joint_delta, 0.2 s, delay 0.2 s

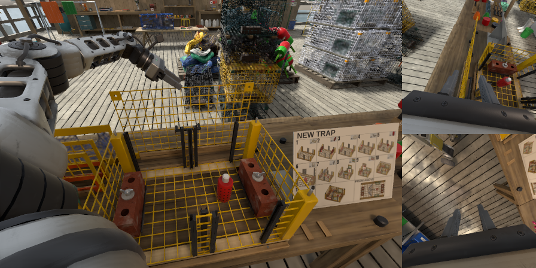R joints 101 73 -79 114 -77 109 -77, 361 -331 1130, -1 0 -100, 86 50 -1, 40. L joints 108 71 -118 49 -31 68 -77, 538 530 1098, 59 -49 -64, -65 -76 -2, 46. Torso joints 466. Base. Head 40 38. Camera 106 55 1352, 60 51 -62, 64 -77 0

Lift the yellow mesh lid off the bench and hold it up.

L436457513488536451485500 B500500500 E499500
